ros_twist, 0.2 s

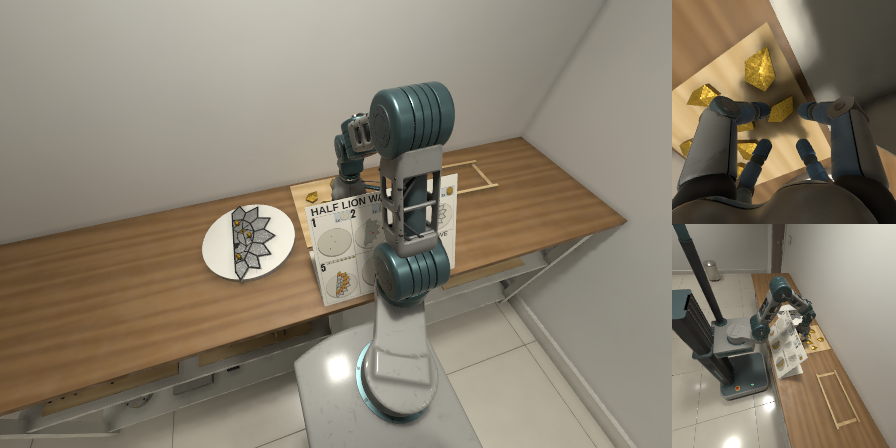R 536 -65 76, 0 0 -100, -26 97 0, 58, tips 0 -39 158, 38 0 157, 0 38 158, -38 0 157. Base. Camera 12 140 741, 59 -19 -79, -30 -95 0

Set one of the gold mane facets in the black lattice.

twist: {linear: {x: 0.001, y: 0.004, z: -0.075}, angular: {x: 0.00, y: 0.00, z: 0.00}}
gripper: {position: 0.058}
thumb: {thumb_x: 0.000, thumb_y: 0.000, thumb_z: 0.000}
index: {index_x: 0.000, index_y: 0.000, index_z: 0.000}
middle: {middle_x: 0.000, middle_y: 0.000, middle_z: 0.000}
ring: {ring_x: 0.000, ring_y: 0.000, ring_z: 0.000}
cmd_vel: {linear: {x: 0.000, y: 0.000}, angular: {z: 0.00}}
